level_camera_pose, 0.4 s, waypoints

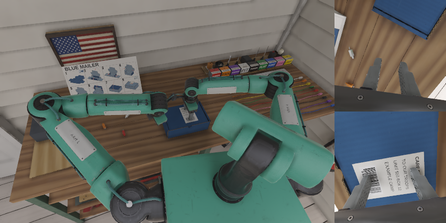R 134 802 650, 2 100 4, -28 -3 96, 67. L -46 709 542, -10 92 37, 50 37 -78, 30. Base. Camera 893, 1 77 64, 100 -2 0
R534701413502600504472497596067 L488677386490592537550537422030 B500500500

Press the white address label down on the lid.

R534700413502600503472498596068
